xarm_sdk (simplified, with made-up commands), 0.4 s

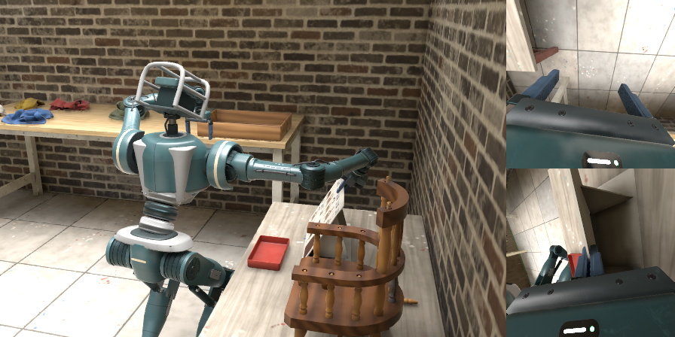R 382 -566 242, 21 53 -82, 20 -85 -49, 3. L 501 165 369, 0 0 -100, 0 100 0, 110. Base. Camera -1456 -996 965, 86 39 -32, 41 -91 0
right.set_servo_cartesian([381.9, -566.4, 242.1, -149.0, -16.6, 3.8])
right.set_gripper_position(21)
left.set_servo_cartesian([500.6, 165.2, 369.4, -180.0, 0.0, -179.9])
left.set_gripper_position(850)
base.move(0.0, 0.0, 0.0)

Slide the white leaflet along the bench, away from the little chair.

right.set_servo_cartesian([382.8, -566.5, 242.1, -149.0, -16.6, 3.8])
right.set_gripper_position(230)
left.set_servo_cartesian([500.6, 165.5, 369.6, -180.0, 0.0, -179.9])
